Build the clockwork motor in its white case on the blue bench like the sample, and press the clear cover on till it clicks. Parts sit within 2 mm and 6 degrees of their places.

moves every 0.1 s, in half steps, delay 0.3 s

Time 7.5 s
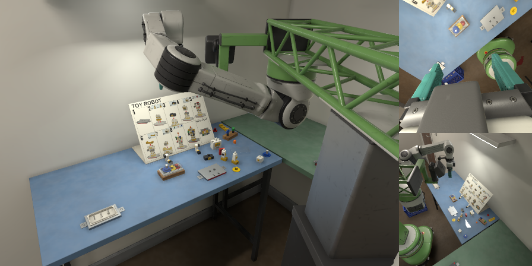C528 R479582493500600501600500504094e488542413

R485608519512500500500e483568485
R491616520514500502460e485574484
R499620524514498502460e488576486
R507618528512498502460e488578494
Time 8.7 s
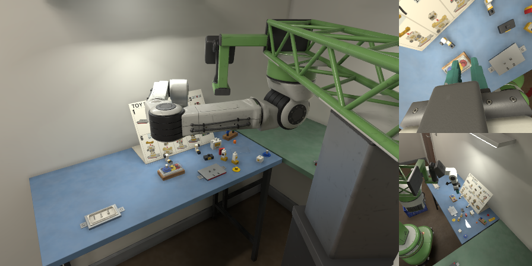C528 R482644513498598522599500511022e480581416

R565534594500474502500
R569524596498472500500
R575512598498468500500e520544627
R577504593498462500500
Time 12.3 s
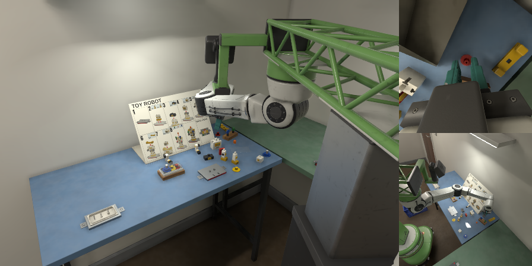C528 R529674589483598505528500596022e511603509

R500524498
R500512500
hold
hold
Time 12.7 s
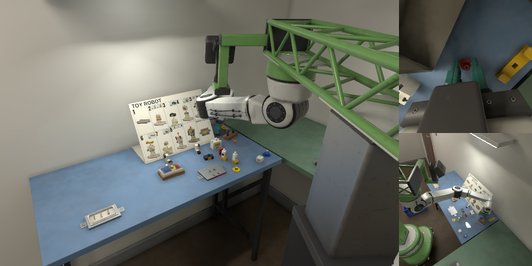C528 R529681589482598505528500596022e513607509

hold
R500498500500500500478
hold
hold
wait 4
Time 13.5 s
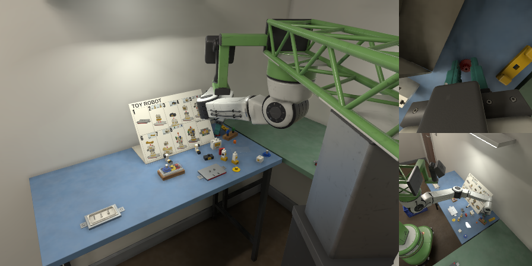C528 R529681589482598505528500596022e513608509

hold
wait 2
R500480498
R500456496
R500430486500498500500e474464491
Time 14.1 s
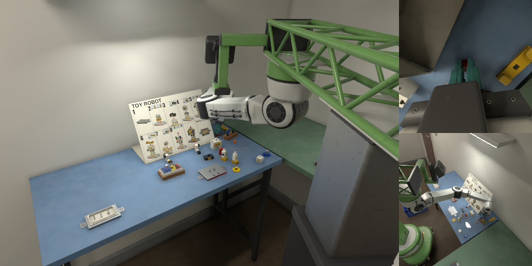C528 R529681589482598505528500596010e513608509

R497416470e461456481
R490414446498496500500e449460464
R486424426498494498500e440470446
R481438405498492498500e436480432
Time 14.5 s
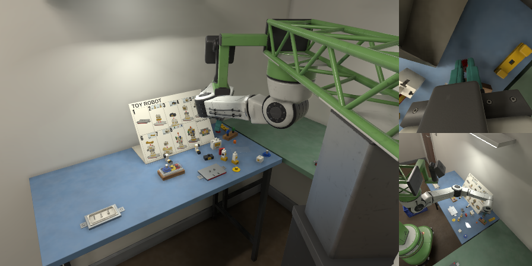C528 R529673588482598505527500596010e510604508

R472450389498490500500e431486414
R464462381498488500500e435492406
R454474379498488500500e441498398
R444484384498486500500e444500388
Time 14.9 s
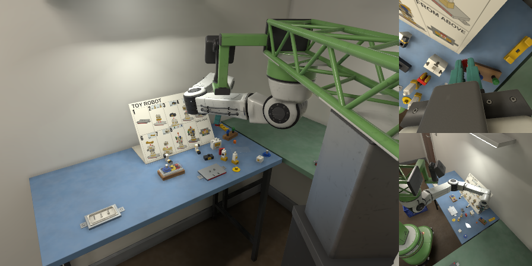C528 R526658574483598505524499597010e498597498

R432492388498486498500e452498384
R420498397498484498500
R413502403500484500500
R407506409500482500500
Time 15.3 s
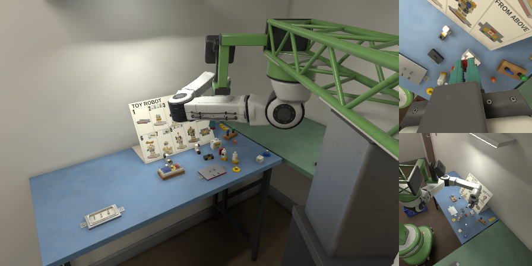C528 R517651549482598503515499599010e485596476

R403508413498482500500e486500386
R401510415498482500500e495496396
R401512415500482500500e501496396
R405512413500482500500
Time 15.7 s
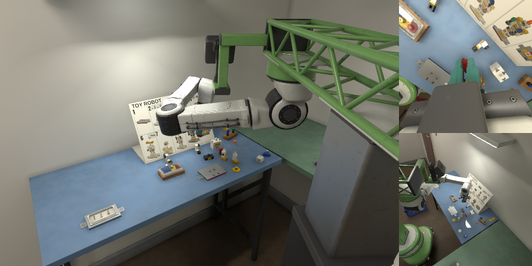C528 R499651529482598501504499600010e479597451

R409512409500484500500
R413510405500484500500
R417510401500482500500e521496413
R421510399498482502500
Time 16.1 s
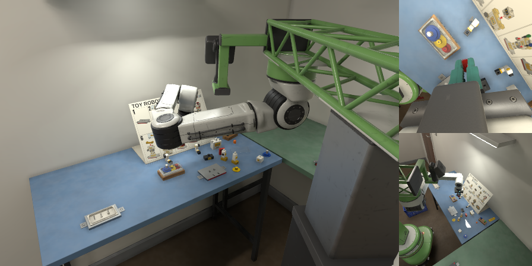C528 R479654511483599499491500600010e478596430

R422512397498482502500
R424514396500482500500
R424516396500482500500e528500439
R425518398500482500500e526498447
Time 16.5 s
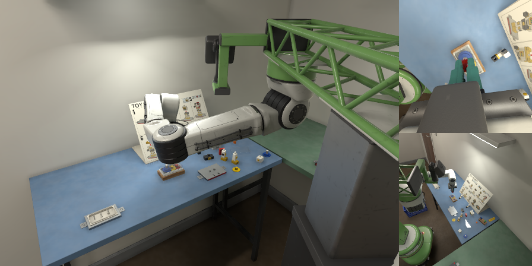C528 R461656490483598496478500598010e483596411

R425518398500482500500e525500455
R425520398500482500500e523506463
R423522399500484502500e517506473
R423524401500484502500e513504480
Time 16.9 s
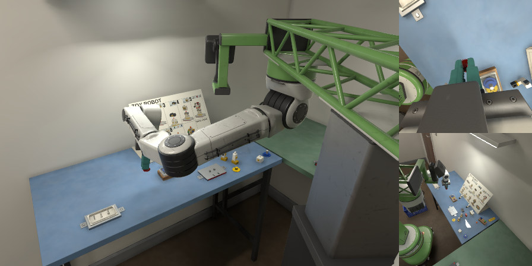C528 R445660469484598494466500594010e489597397

R425524400500482502500
R433522408498484500500
R443518418498486500500
R460512441500490502500
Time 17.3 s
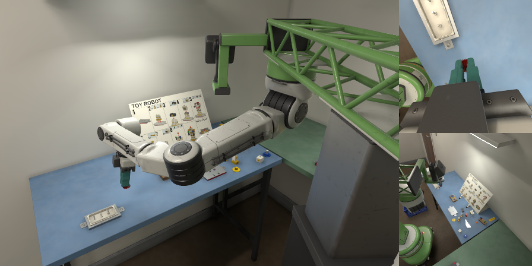C528 R428665447485599492454500589010e493598391

R475506465500494502500
R487502484
hold
R500500500
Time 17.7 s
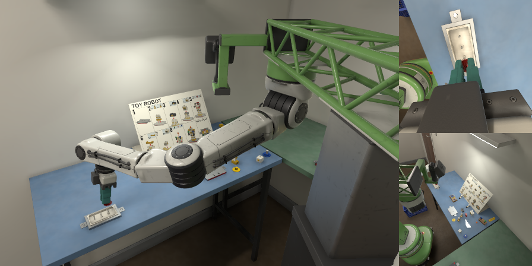C528 R416669430486599491445500584010e493600391

hold
hold
R490500492
R479502485
R469506479
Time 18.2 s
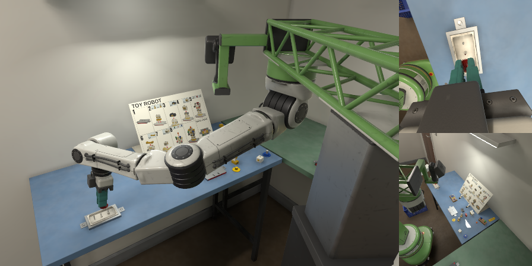C528 R415669428485598490445500583010e493600391

R467508479
R471512483
R482516489500500502500
R492518492
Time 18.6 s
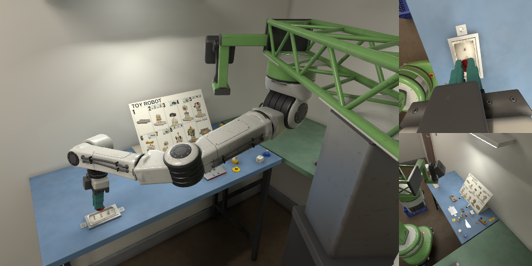C528 R412670426485598490445500583010e492600393

R496516496
hold
hold
hold
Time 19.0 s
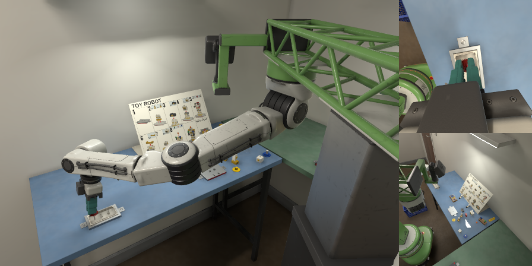C528 R407673423485598490445500583010e490602396

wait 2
R500502500
R500506500e498496502
R500510502
R500510500
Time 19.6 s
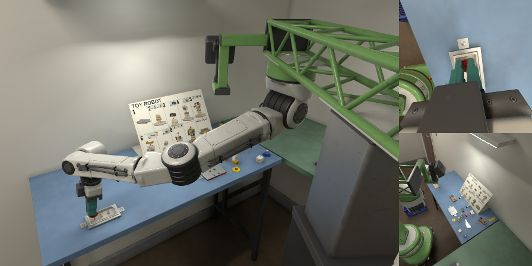C528 R406674422485598490445500583010e490602397

R500510500
R500510500
R500510500
R500510500
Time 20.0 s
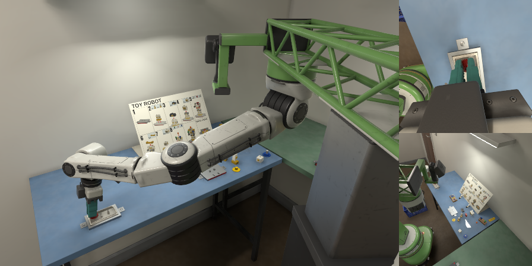C528 R406676423485598490445500583010e490602398

R500508500
R500508500
R500508500
hold
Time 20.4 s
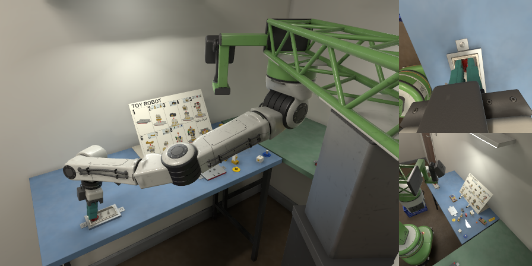C528 R406679423485598490445500583010e490604398

hold
R502500500500500500510
R502500500500500500508
hold
hold
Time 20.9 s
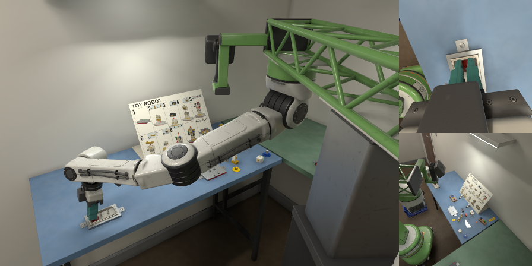C528 R406680423485598490445500583010e490604399

hold
hold
hold
hold
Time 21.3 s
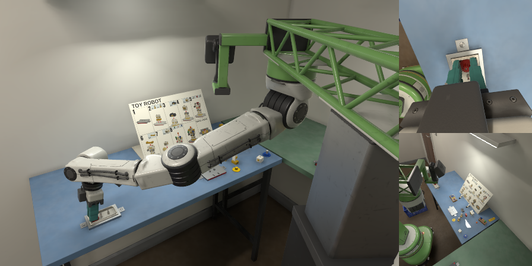C528 R406680423485598490445500583018e490604398

R500482500500500500504
R502466502
R516460509
R535464523502500498500
R563472542502500496500e519488463
R586480555502498494500e523492461
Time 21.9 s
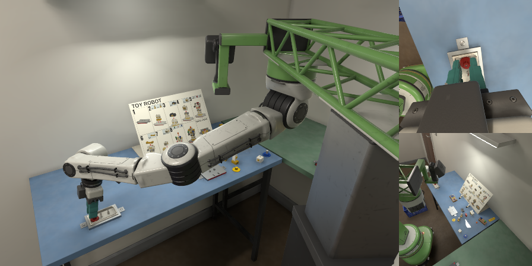C528 R407676423485598490445500583019e490603397

R600490563504498494500e525500463
R602494567504498494500
R606496568504500494500
R606496570504500494500
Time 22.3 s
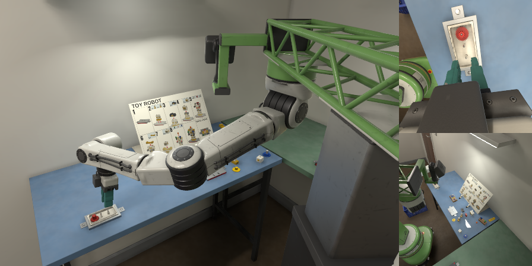C528 R421670432487599491444500583022e494601390

R606496566506498492500e512514492
R606498566e506512498
R608496566504500494500e504516502
R608496566504500494500e500520508
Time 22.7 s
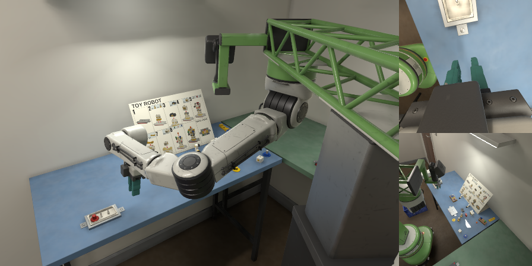C528 R443669446491599494444500583022e499603385

R606496564504500492500e496522514
R608496564504500492500e495526520
R608496564504500494500e491526526
R608496562504500494500e487526534
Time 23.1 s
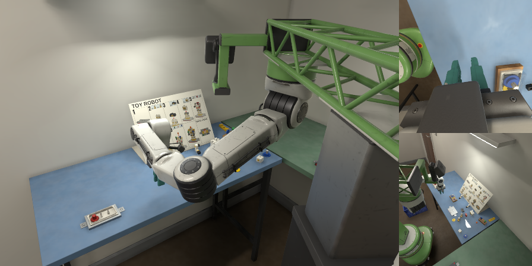C528 R465668460494600497443500582022e500606385

R608498562504500494500e485530541
R608498560504500494500e484532549
R608498560
R608498558504500496500e472518567
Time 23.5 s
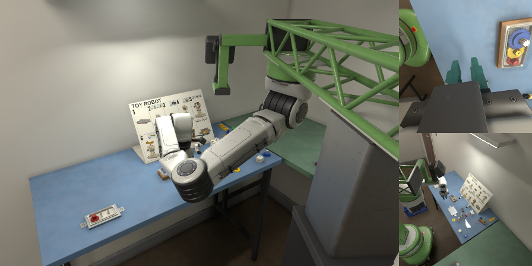C528 R488667473499600499443500582022e498611390

R610498556504500496500e467506575
R610498554502500494500e473516587
R612500554502500494500e485536599
R610500552504500496500e495544604
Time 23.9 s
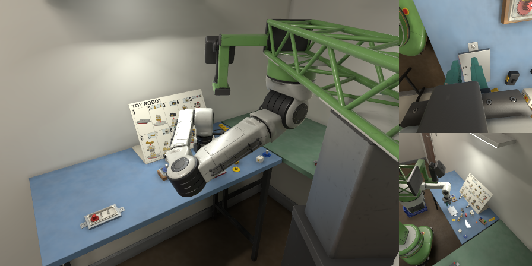C528 R511667486502600502443500582022e493617403

R602502547e501544600
R587502539502500498500e507538590
R561502528502500496500e508526562
R539500517
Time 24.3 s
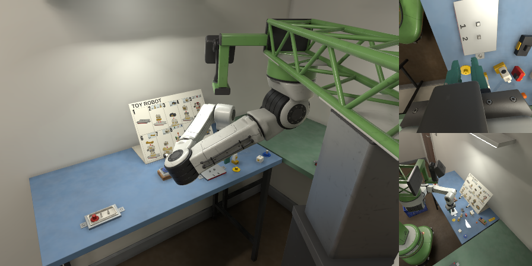C528 R534667497505600503443500582022e489623423

R518500507
hold
hold
hold
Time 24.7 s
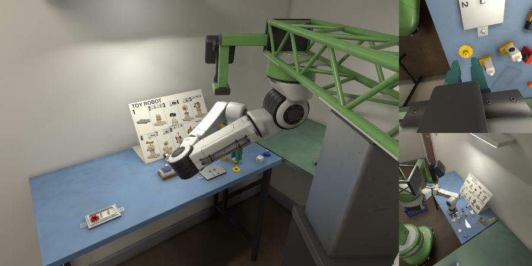C528 R546668502506600504443500582022e491629437

R500520500
R500540502
R500554502
R500558500
R500548500
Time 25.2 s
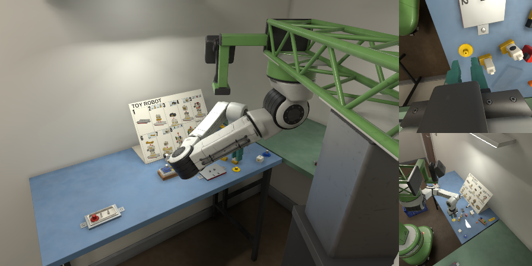C528 R546669502506600504443500582022e491630437

R500534500
R500516500
hold
hold
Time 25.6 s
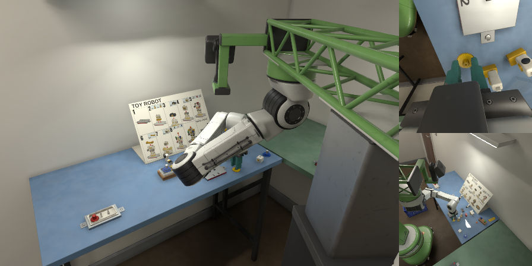C528 R546680502506600504443500582022e494634434

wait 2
R500500498500500500478
hold
R500500500
hold
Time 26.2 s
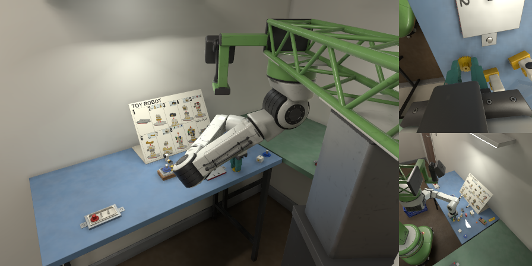C528 R546682502506600504443500582022e495634433

hold
hold
hold
hold
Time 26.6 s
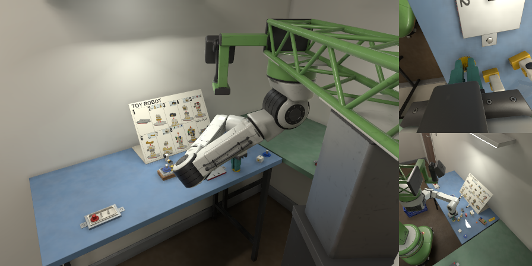C528 R546683502506600504443500582010e495634433

R500480500
R496458498e486482508
R480444491
R457440479
R429448466500502500500
R408460455
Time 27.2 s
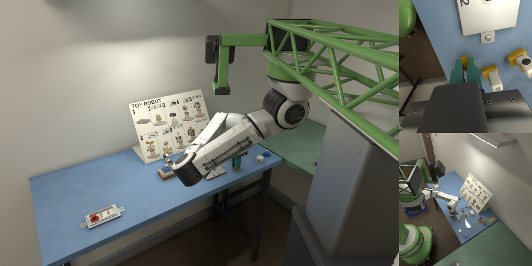C528 R546678502506600504443500582010e494633434

R394474450
R388484446e506446392
R384492444e515448397
R384496442
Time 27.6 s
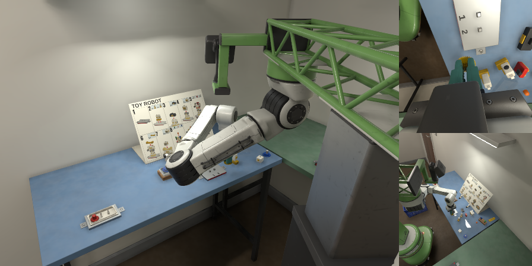C528 R532668496506600504444500583010e490624421

R384502442
R386506440
R386508438
R388508438e519474457
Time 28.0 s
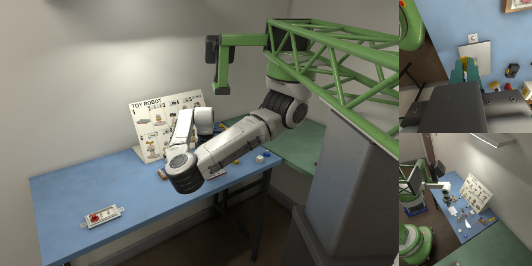C528 R508666484507600504444500583010e493614400

R388508438e513474468
R388506438e509480478
R388506436500502500500e506486486
R390506434e500484492
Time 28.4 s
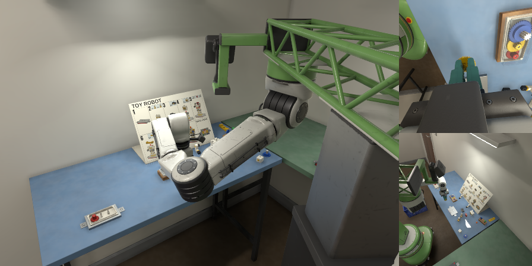C528 R484667471507600504444500583010e498609388

R390508434e494486500
R390506434e488486508
R392508434e483486517
R392508432500502502500
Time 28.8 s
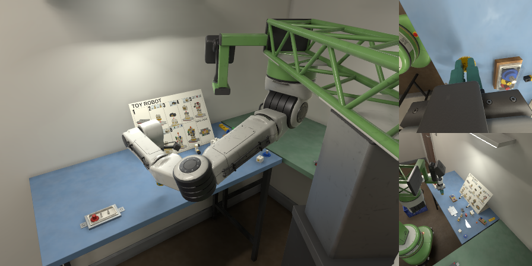C528 R460669458507600505445500583010e499605385

R392512432
R396514433
R406514439
R420512447
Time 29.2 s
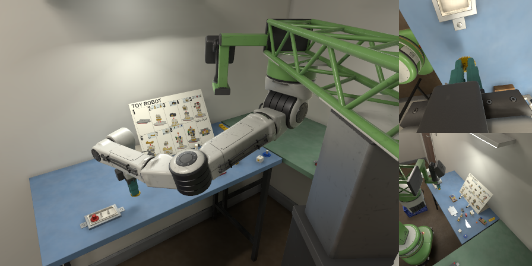C528 R437670443507600505445500584010e496602388

R443510462
R463508477
R482504491
hold
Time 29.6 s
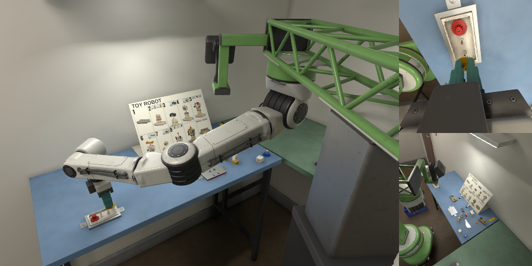C528 R418673430507600505445500584010e490602398

hold
hold
hold
R498504498
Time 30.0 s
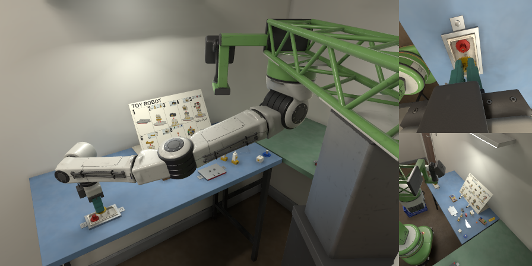C528 R413674427506600504446500584010e487602403

R496508496
R498508498
hold
hold
hold
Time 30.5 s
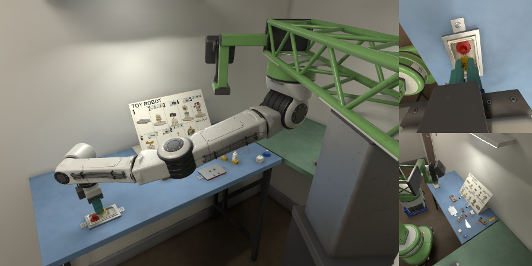C528 R412675426506600504445500584010e487602403

R500500500
R500504500
R500510500
R500510500
R500510500
R500510500498500500500
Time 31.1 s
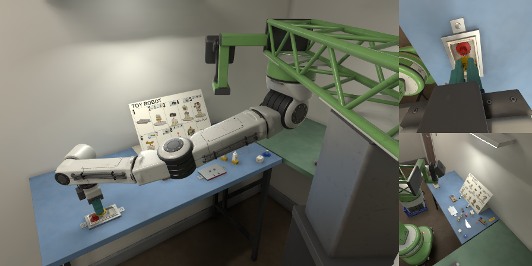C528 R412676426506600504445500584010e487602404

R500510500
R498508500
R500508500
hold
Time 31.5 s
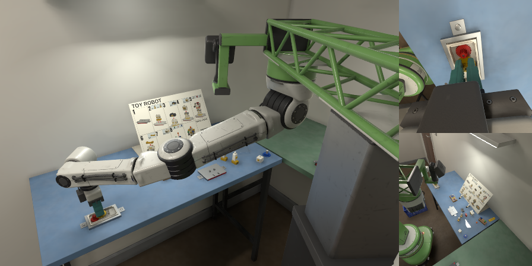C528 R412679426506600504445500584010e487603405

hold
hold
R500498500500500500510
R500498500500500500508
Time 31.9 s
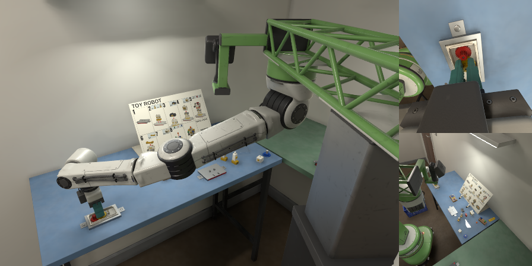C528 R412680426506600504445501584010e487604406

hold
hold
hold
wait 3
R500482500502500500504
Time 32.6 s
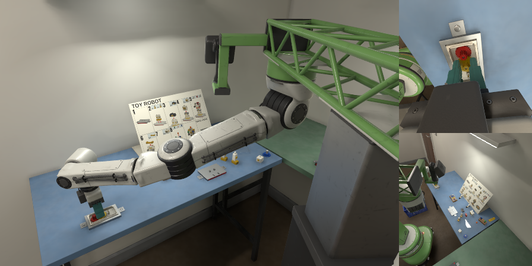C528 R412680426506600504445501584018e487604406

R504462502e501478482
R516448513500502500500e511472466
R537448531500504500500e515478455
R564456552500506500500e522486447
R582464567500508500500
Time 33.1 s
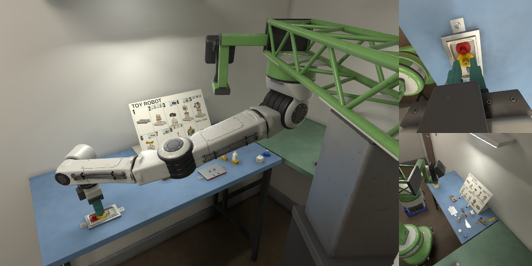C528 R412675427506600504446500584018e487602404

R595474577500510500500
R597482579500510500500
R599488581500510498500e511502484
R599492581500510498500e506500492
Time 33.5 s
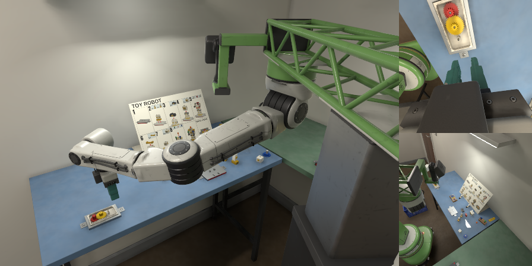C528 R426666438506600504450500586022e491599393

R599492581500510498500
R599492583500510498500
R599492583500510500500
R601490581502510500500e487508524
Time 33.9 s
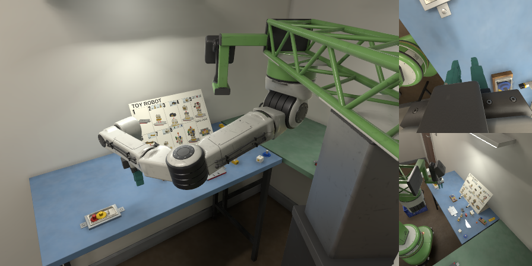C528 R447663455506600503456500590022e494599389

R601490577502510500500e483504531
R599492577500508500500e477506541
R599494577500508500500e474508553
R601494577500510500500
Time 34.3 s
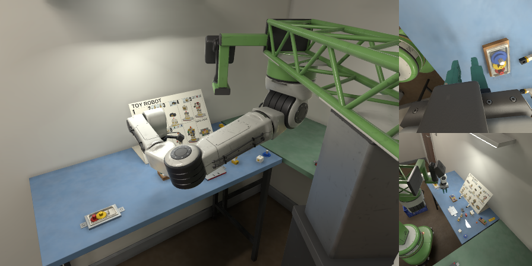C528 R468662472506600503463500593022e493601392

R603494575500510500500
R604496573500510500500
R602498573500510500500
R602498573500510500500e475512599
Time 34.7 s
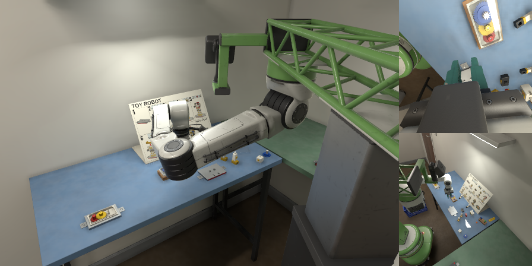C528 R489660488505600502469500595022e488603402

R602500573500508500500e480512609
R602500573500508502500e488514618
R602502573500508502500e496516624
R602500573500508502500e506514630
